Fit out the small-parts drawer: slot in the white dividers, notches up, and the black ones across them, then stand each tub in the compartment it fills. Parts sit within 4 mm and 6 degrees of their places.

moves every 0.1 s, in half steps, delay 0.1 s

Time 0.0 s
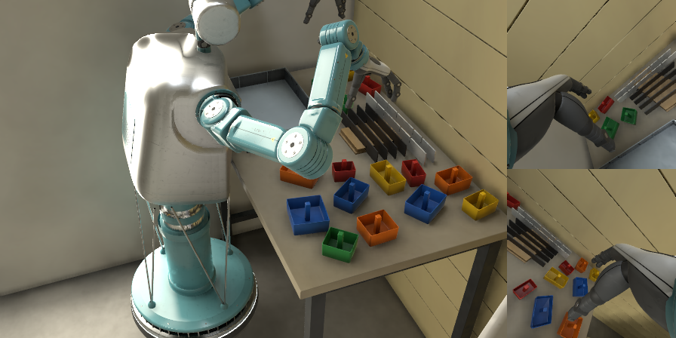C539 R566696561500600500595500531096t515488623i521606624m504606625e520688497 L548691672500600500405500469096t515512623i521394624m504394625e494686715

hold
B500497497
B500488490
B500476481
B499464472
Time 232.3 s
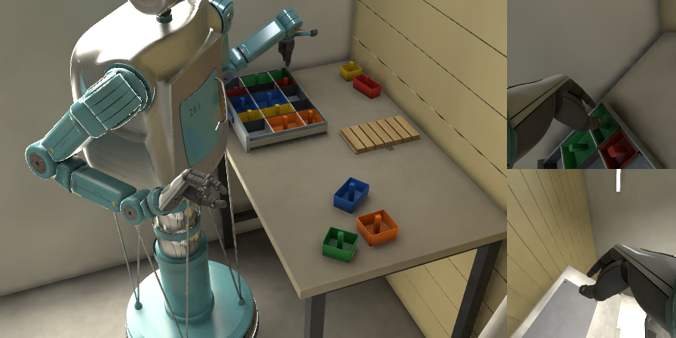C539 R475704482592511462510401495011t515528625i515565626m506543574e368714535 L523750718500600498514498401011t516472624i515435625m506457573e464728663

L598494517500564500500
L600498519502564498500
L600500519502566498500
L598500517500566498500
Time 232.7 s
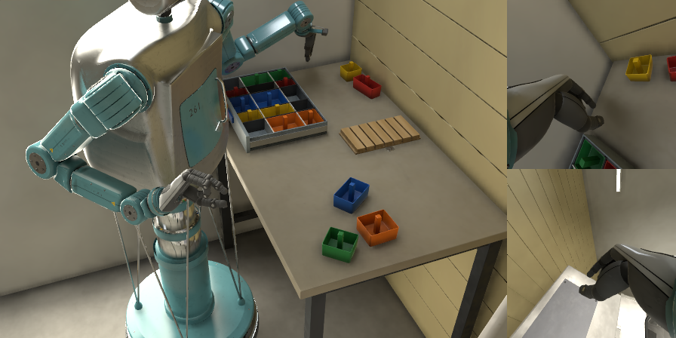C539 R475704482592511462510401495011t515528625i515565626m506543574e368714535 L544749722499600499468499405011t516472624i515435625m506457574e470722672

L600502517500566498500
L600504517502566498500
L600508517500566498500
L594516516499560496500
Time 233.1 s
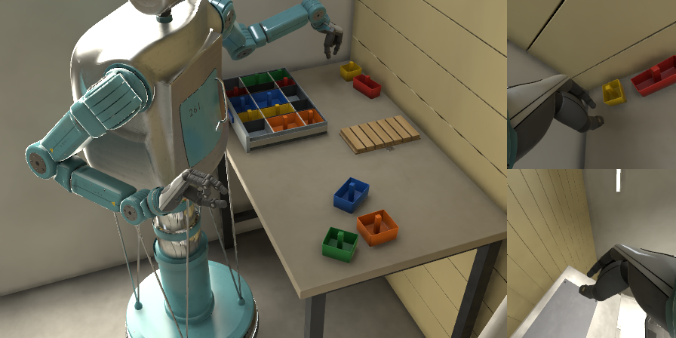C539 R475704482592511462510401495011t515528625i515565626m506543574e368714535 L565750725498600500427498432011t516472624i515435625m506457574e480713679

L583524516499554496500
L560528513502540498500
L531524510502520498500
L511518502502508498500
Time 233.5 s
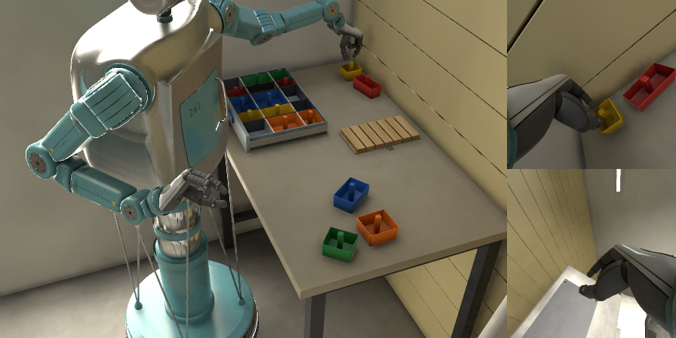C539 R475704482592511462510401495011t515528625i515565626m506543574e368714535 L580754728499600500408499460011t516472624i515435625m506457574e497702681

L504510499
hold
hold
hold
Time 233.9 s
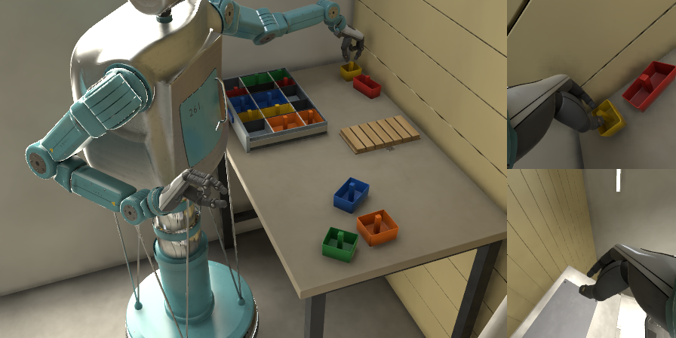C539 R475704482592511462510401495011t515528625i515565626m506543574e368714535 L581756728500600500408500462011t516472624i515435625m506457574e499701680

hold
L501510504
L503520505498500498500t500498500i500503500
L503524503t499495500i500505500
L502522502i500505500
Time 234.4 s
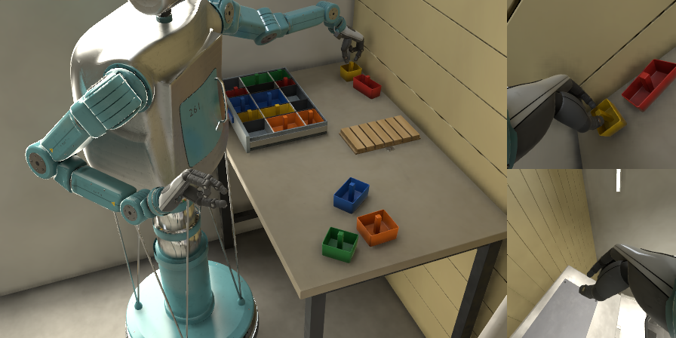C539 R475704482592511462510401495011t515528625i515565626m506543574e368714535 L581758729500600500408500462011t516471624i515435625m506457574e501701680

L500518500t500496500i501505500
L500514500t500496500i500505500
Lt500496500i500505500
Lt500498499i500503499
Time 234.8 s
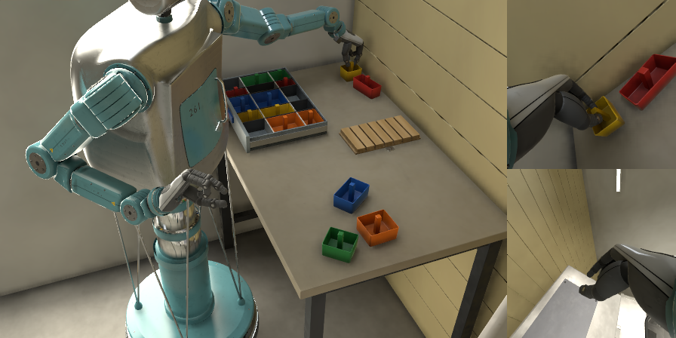C539 R475704482592511462510401495011t515528625i515565626m506543574e368714535 L581762729500600499408500462003t515467624i516441626m506457574e503700678

Lt501494498i501506498m500500498
Lt501490497i502509496m500500497
Lt501490497i502509496m500500497
Lt501489497i502510497m500500497
L500494500i501510497m500500497
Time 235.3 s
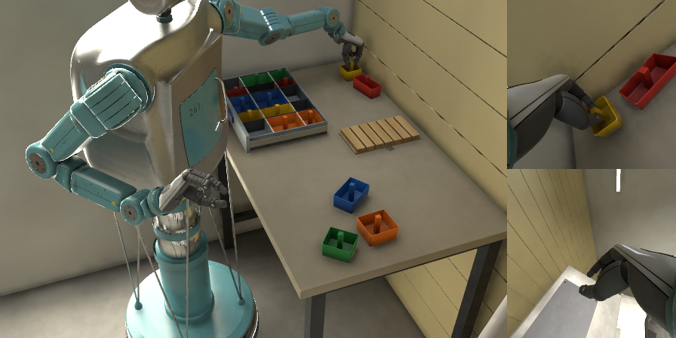C539 R475704482592511462510401495011t515528625i515565626m506543574e368714535 L582762729500600499408500462002t515466624i516443625m506457572e503700678

L500482500m500500497
L500460498m500500497
L497432497
L486418483498502500500m500500497
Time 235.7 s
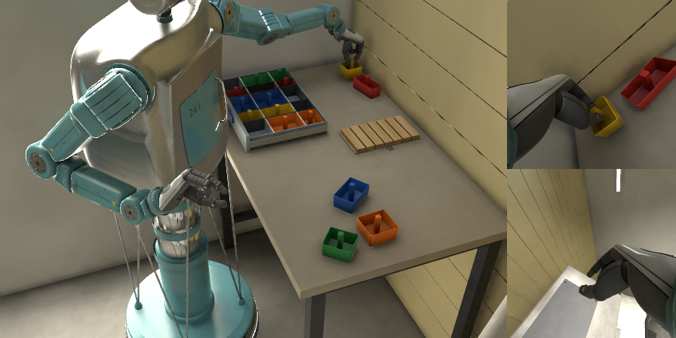C539 R475704482592511462510401495011t515528625i515565626m506543574e368714535 L581758729500600499408500462001t515465624i516442625m506456568e501701680

L471420459494502501500
L453438437493502504500m500500497
L440458423491502504500
L433478419491502504500
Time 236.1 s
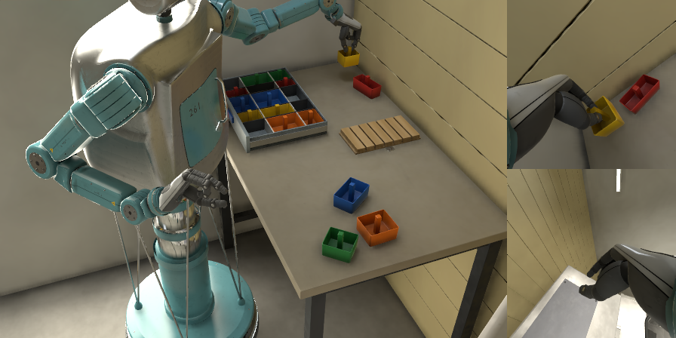C539 R475704482592511461510401495011t515528625i515565626m506543574e368714535 L576742721499600497407498463001t515465624i516442625m507456565e489703684

L430494415489504505500m500499498
L432500415489504505500
L432502413489504505500
L432502413489504505500
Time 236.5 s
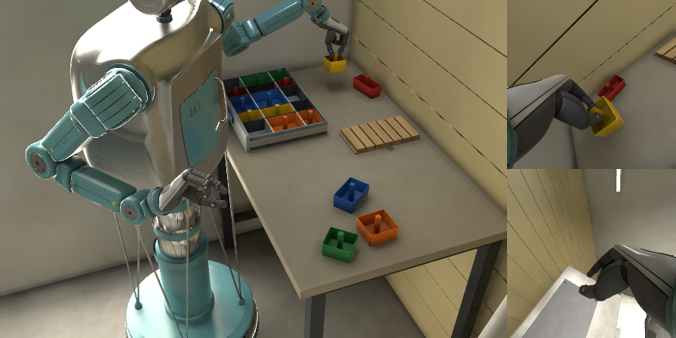C539 R475704482592511461510401495011t515528625i515565626m506543574e368714535 L561739703497600491407494465002t515465624i516442625m507455563e474712681

L432502413489504506500
L434504412487504507500
L434506412487504505500
L437510418489504505500
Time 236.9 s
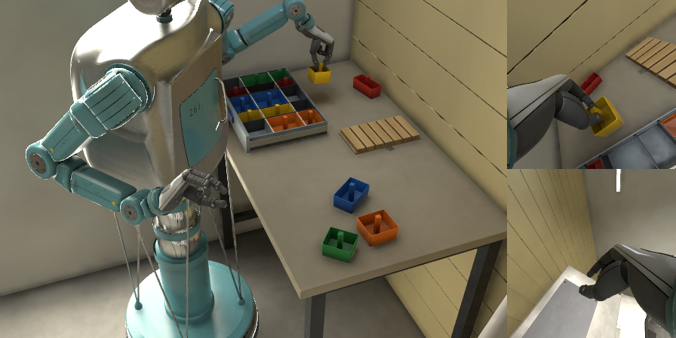C539 R475704482592511461510401495011t515528625i515565626m506543574e368714535 L546739685493599484406488468002t515465624i516442625m507455562e462719675

L443516427491504504500
L459518444493502504500
L477518468
L491514486
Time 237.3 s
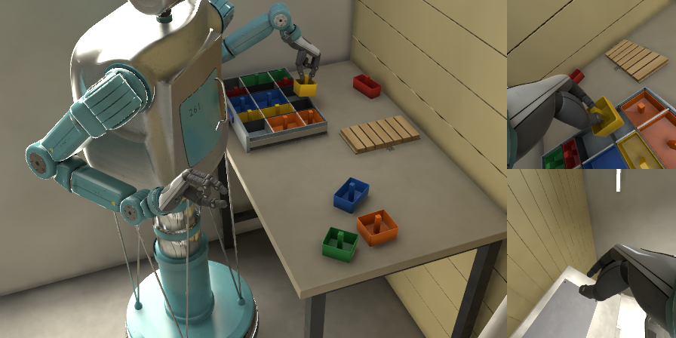C539 R475704482592511461510401495011t515528625i515565626m506543574e368714535 L534742669491597479406484471002t515465624i516442625m507455562e451723668

hold
L500502498498502500500
hold
hold
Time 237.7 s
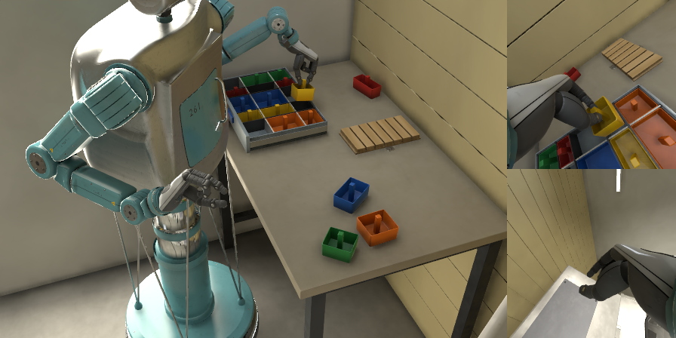C539 R475704482592511461510401495011t515528625i515565626m506543574e368714535 L533744667490597478406484471002t515465624i516442625m507455562e449723666

L500514500498498500500
L500528500498496502500
L500530500
L500524500
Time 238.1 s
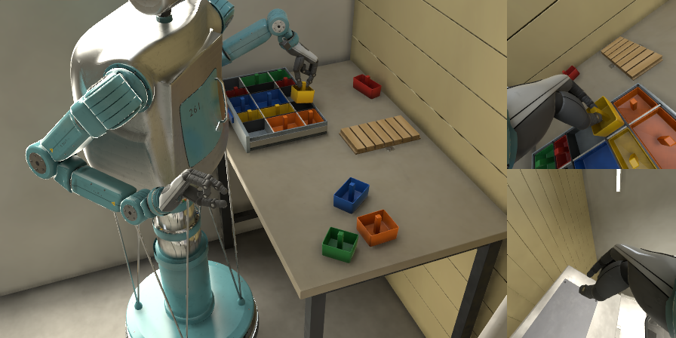C539 R475704482592511462510401495011t515528625i515565626m506543574e368714535 L533747667489597477406483470002t515465624i516442625m507455562e449724665

L503514505
L504506509
L503504505503500497500
L499506496509500494500
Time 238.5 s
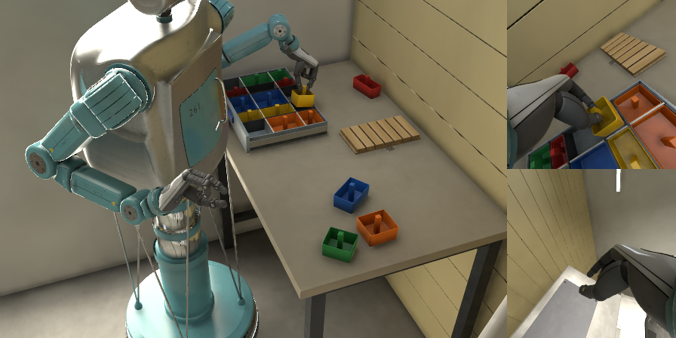C539 R475704482592511462510401495011t515528625i515565626m506543574e368714535 L533750668489597477406482470002t515465624i516442625m507455562e449724665

L493516487519500492500
L490526482526500488500e460504468
L491534479526500488500e455498471
L492540481520500489500e459492482
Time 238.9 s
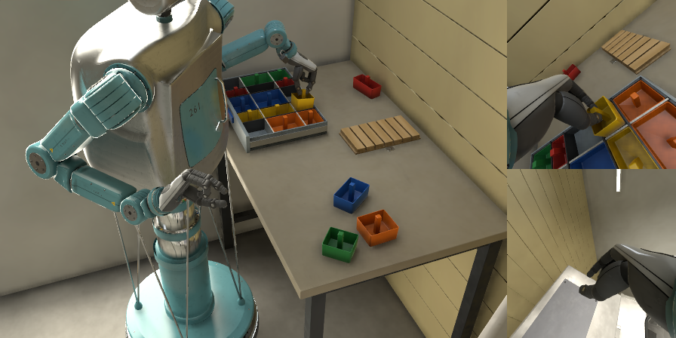C539 R475704482592511461510401495011t515528625i515565626m506543574e368714535 L533754667495599489405492468002t515465624i516442625m507455562e443725660

L495536489511500494500e472490496
L497526497e487490505
L500512500e495494505
L500504500500500500500
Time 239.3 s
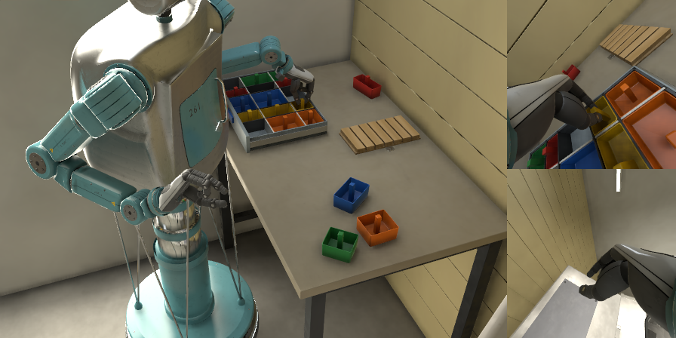C539 R475704482592511461510401495011t515528625i515565626m506543574e368714535 L532761665500600498405499468002t515465624i516442625m507455562e437724658

hold
hold
L500500500t501495499i501505499
Lt500499500i500499500
Lt500501500
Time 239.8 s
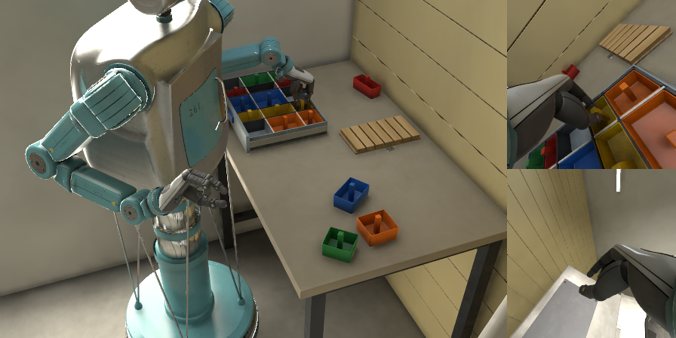C539 R475704482592511462510401495011t515528625i515565626m506543574e368714535 L532761665500600498405499468003t515466624i516442626m507455562e437723659

Lt500501500i500499500
Lt500502500i500498500
Lt500503500i499497500
Lt500505500i499494500m500501504
L500498500t500503500
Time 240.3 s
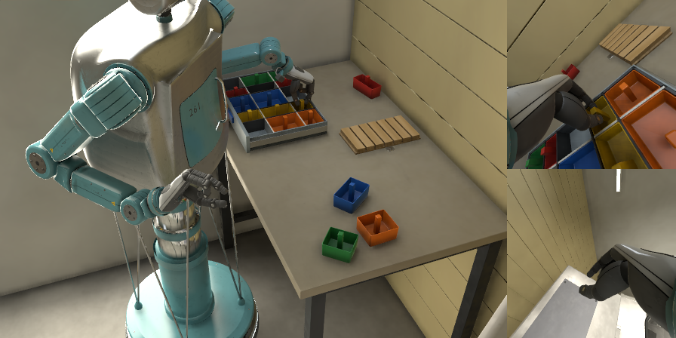C539 R475704482592511462510401495011t515528625i515565626m506543574e368714535 L532761665500600498405499468008t515469625i515439626m507455562e437723659

L502488500m500501508
L502476500m500500504
L506458490500508500500
L512442479500520500500m500500502
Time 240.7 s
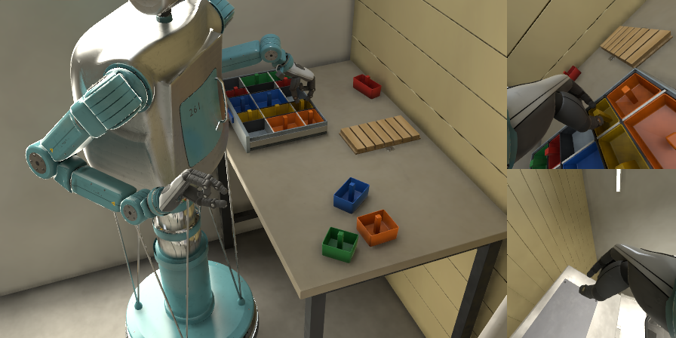C539 R475704482592511462510401495011t515528625i515565626m506543574e368714535 L532758664500600498405499468012t515472625i515434626m507457569e437723659

L523444456500536500500
L532460432500550500500
L531478415500560500500m499500502
L524492407500562500500m499500502
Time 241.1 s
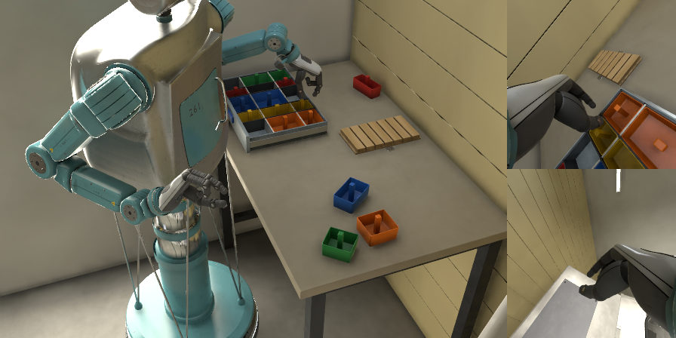C539 R475704482592511462510401495011t515528625i515565626m506543574e368714535 L537748653499600499400499497012t515472625i515434626m507457571e444720668

L517498402500562500500m500500502
L511500401500562500500m500500502
L513500403498562500500
L518500404498562500500
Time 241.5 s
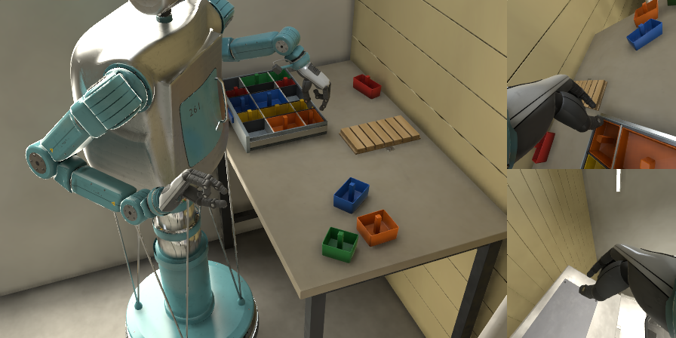C539 R475704482592511461510401495011t515528625i515565626m506543574e368714535 L540747632499600500409499542011t515472625i515434626m506457574e456718675

L523500407498562498500
L523500409498562498500
L523500409498562500500
L525500409498560500500e604500471
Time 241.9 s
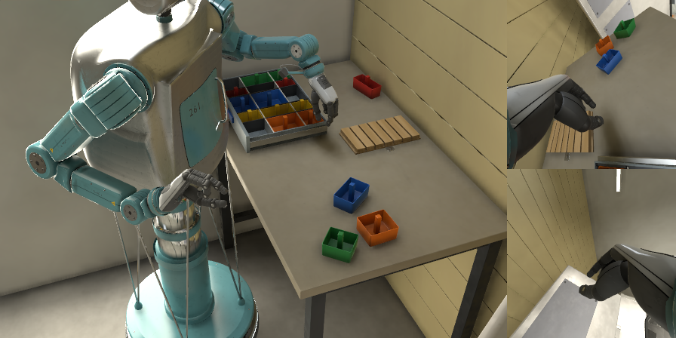C539 R475704482592511461510401495011t515528625i515565626m506543574e368714535 L544747613499600500437499578011t515472625i515434626m506457574e476715678

L525500409498560500500e598508452
L524500407498562498500e594510436
L524500407498562498500e590510425
L523500409500562500500e585508414
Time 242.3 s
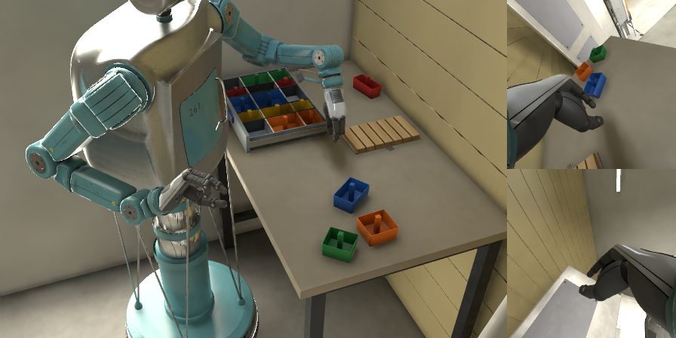C539 R475704482592511461510401495011t515528625i515565626m506543574e368714535 L549747593499600501478499598011t515472625i515434626m506457574e497715669

L523498409500562500500
L523498409498562498500
L523504409498560498500
L523510409500560500500
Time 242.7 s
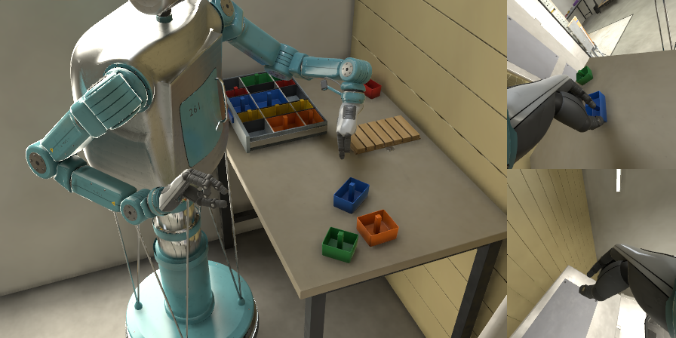C539 R475704482592511461510401495011t515528625i515565626m506543574e368714535 L554747574499600500524500597011t515472625i515434626m506457574e514716649

L521524418500554500500
L520536432500546498500
L511536459500530498500
L504526481
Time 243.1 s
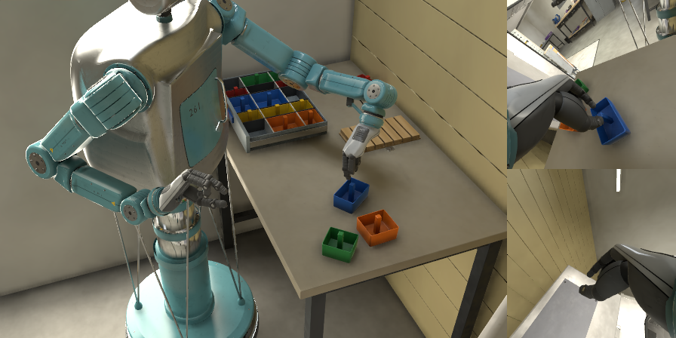C539 R475704482592511461510401495011t515528625i515565626m506543574e368714535 L558753557500600501558500582011t515472625i515434626m506457574e525711626

L501516496500502498500
hold
hold
L502500500500500500500
hold
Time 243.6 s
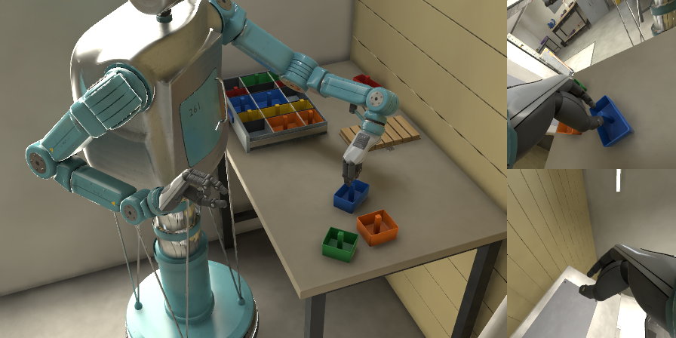C539 R475704482592511461510401495011t515528625i515565626m506543574e368714535 L558756556500600500560499580011t515472625i515434626m506457574e525710622

L500500500
hold
L500508502
L500520502498498500500t500498500i500504500
L500526500t501494500i501507500
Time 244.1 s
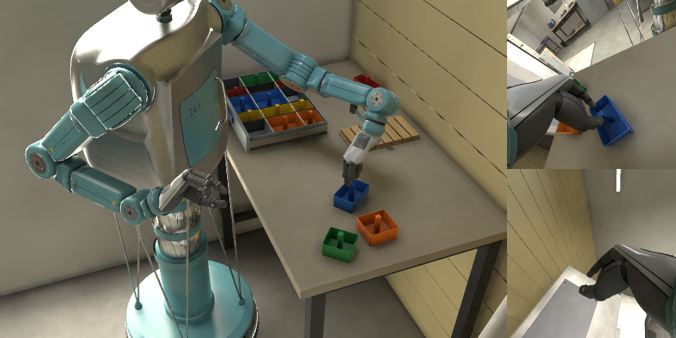C539 R475704482592511462510401495011t515528625i515565626m506543574e368714535 L559756556500600500560499580011t515472625i515434626m506457574e525710622

L500524500i501507500
L500520500t500495500i501507500
L500514500t500495500i501507500
L500508500t500497499i500504498
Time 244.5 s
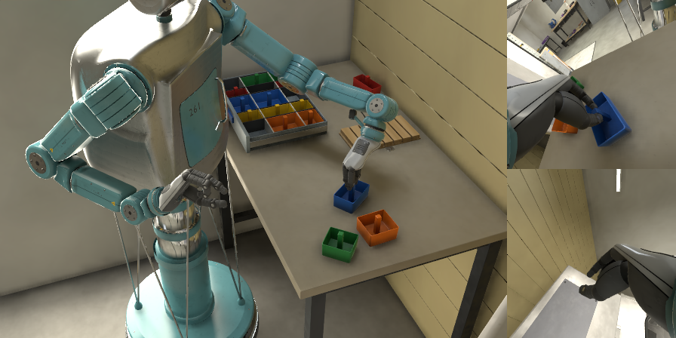C539 R475704482592511462510401495011t515528625i515565626m506543574e368714535 L559761556500600500560500580003t515467625i516441626m506457574e524712621

Lt501493498i501507497m500500498
Lt501489496i502511495m500500497
Lm500500497
Lm500500497
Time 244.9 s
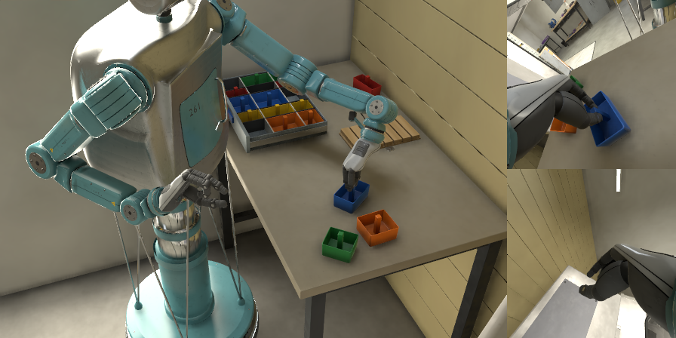C539 R475704482592511462510401495011t515528625i515565626m506543574e368714535 L559762556500600500559500580001t515465624i516442626m506457572e524712621

L500492502m500500497
L500478502m500500497
L500452502
L499428504m500500497
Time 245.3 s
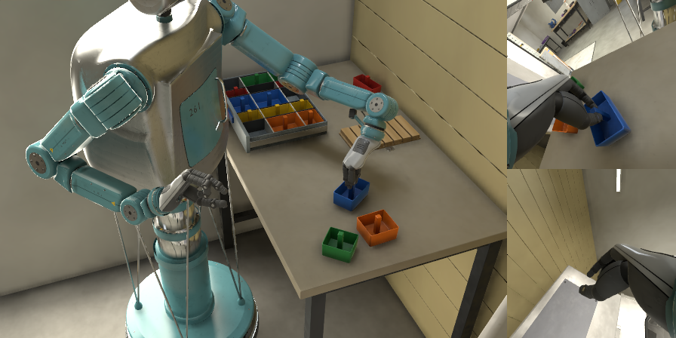C539 R475704482592511462510401495011t515528625i515565626m506543574e368714535 L559759557500600500559500580001t515466624i516443625m506457568e525711622

L495416524500496502500
L488418548502490502500m500500497
L481434574504484501500
L477456589505480503500m500499497
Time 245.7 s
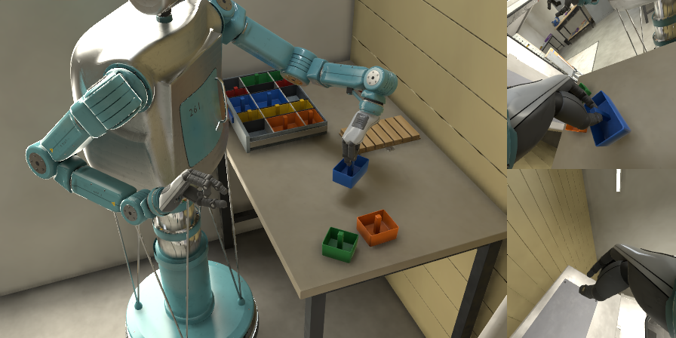C539 R475704482592511462510401495011t515528625i515565626m506543574e368714535 L557742564500600501555499583001t515466624i516443625m506456565e526709629

L476478597505478503500
L475492602505478503500
L476498604505478503500
L476500604503478505500
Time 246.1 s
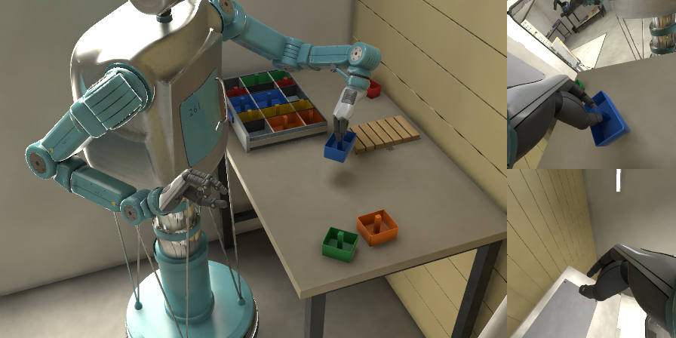C539 R475704482592511462510401495011t515528625i515565626m506543574e368714535 L552738585498600504541497591002t515466624i516443625m506455563e520710649

L475500602503478505500
L475502602505478503500
L473500602505478503500
L474500604505478505500e434462580
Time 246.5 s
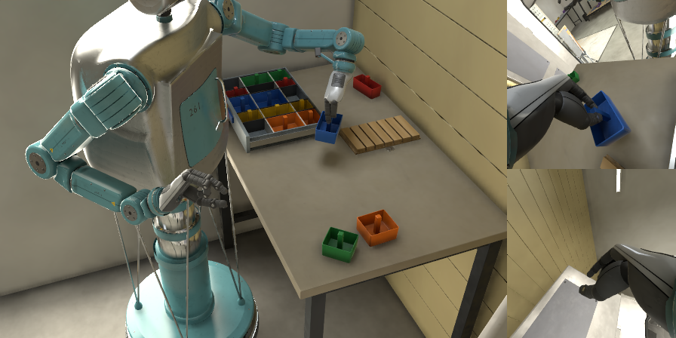C539 R475704482592511462510401495011t515528625i515565626m506543574e368714535 L547738607495600506525496597002t515465624i516443625m506455563e509706670

L476500604505478505500e431464568
L475502602503478503500e426472555
L476500604503478503500e425484541
L474500604505478505500e426500527
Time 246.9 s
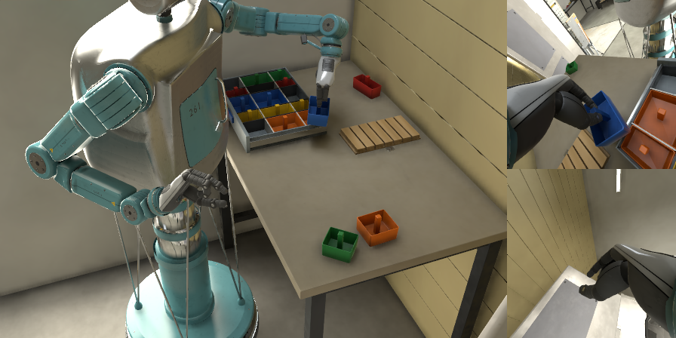C539 R475704482592511462510401495011t515528625i515565626m506543574e368714535 L541738629492599507509494599002t515465624i516443625m506455563e494699685

L474502604505478505500
L474502604505478505500
L474502606503478505500
L474502606503478505500
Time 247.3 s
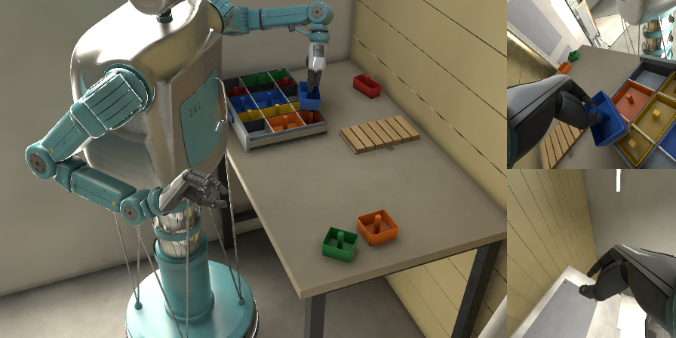C539 R475704482592511462510401495011t515528625i515565626m506543574e368714535 L536738651488599507493492599002t515466624i516443625m506455563e478700689

L474506606503478505500
L474510604504478507500e462480513
L476516593503480505500e469474515
L481522580503482505500
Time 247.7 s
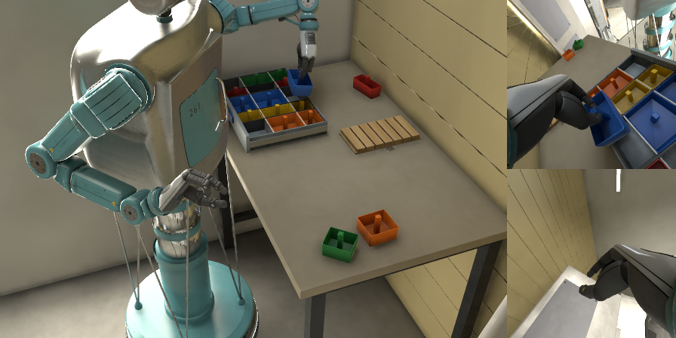C539 R475704482592511462510401495011t515528625i515565626m506543574e368714535 L531739673483598507478490597002t515466624i516443625m506455563e468699690

L487526554503488503500
L494522528502494502500
L496514511t502490497i501510497m500499500
hold
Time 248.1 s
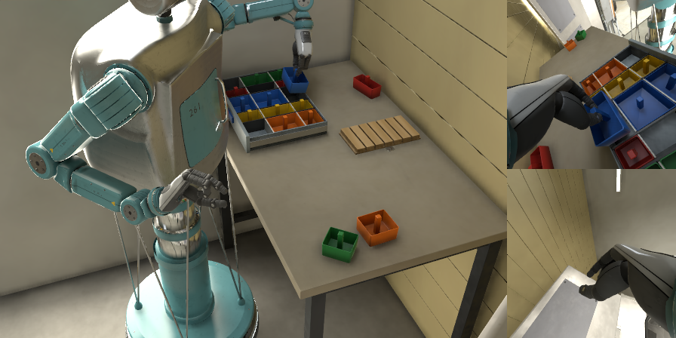C539 R475704482592511462510401495011t515528625i515565626m506543574e368714535 L528743683481598506470488595002t515466624i516443625m506455563e465698691

hold
hold
L500514498500498502500
L497528497501498504500
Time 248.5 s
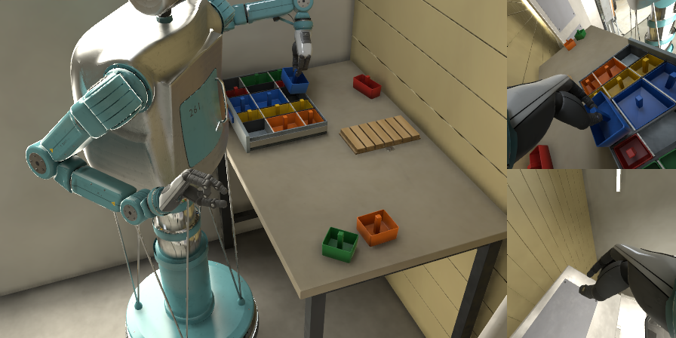C539 R475704482592511462510401495011t515528625i515565626m506543574e368714535 L528744683481598507470488595002t516465624i516442626m506455563e465698691

L497528497
L500522498
L505514497500498500500
L511508495
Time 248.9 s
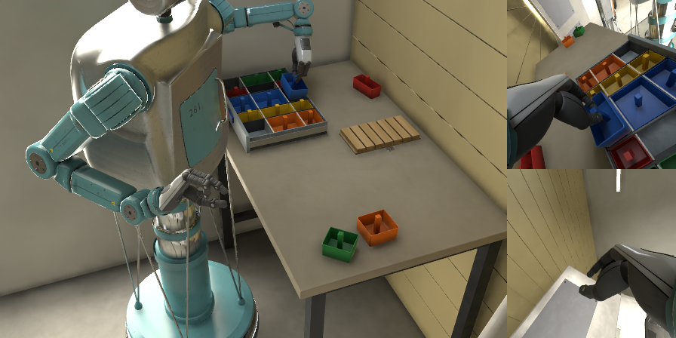C539 R475704482592511461510401495011t515528625i515565626m506543574e368714535 L528749683479598507470487594002t516465624i516442626m506455563e465699690

L507504496499500496500
L498506500498500490500
L487516505494500483500
L481526506493500479500
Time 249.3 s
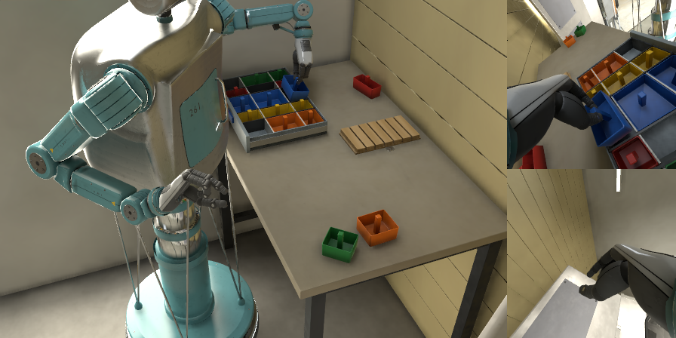C539 R475704482592511462510401495011t515528625i515565626m506543574e368714535 L529751682483598505469490594002t516465624i516442626m506455563e465700690

L481538506493500479500
L485544505494500481500
L490536502
L496524501499500496500
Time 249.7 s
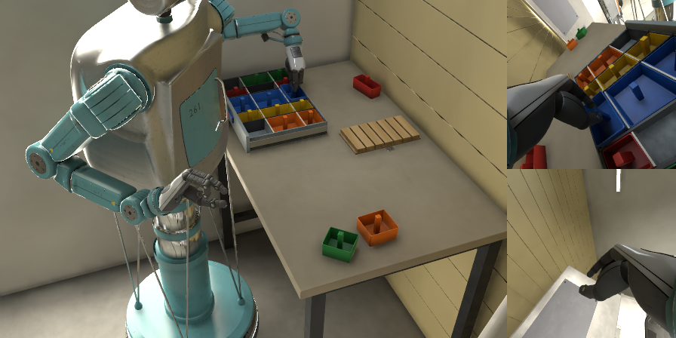C539 R475704482592511462510401495011t515528625i515565626m506543574e368714535 L525759683498600500468499595002t516465624i516442626m506455563e457706685

L500512500
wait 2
Lt501492498i501508498
L500498500t500497499i500503499
Lt500501500i500499500
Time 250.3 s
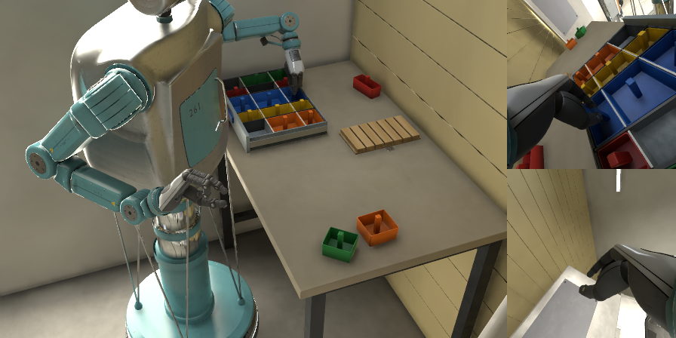C539 R475704482592511462510401495011t515528625i515565626m506543574e368714535 L525761684498600500468499595002t516466624i516442626m506455563e456707684

Lt500501500i500499500
Lt500502500i500498500
Li500498500
Lt500505500i499493500m500501501
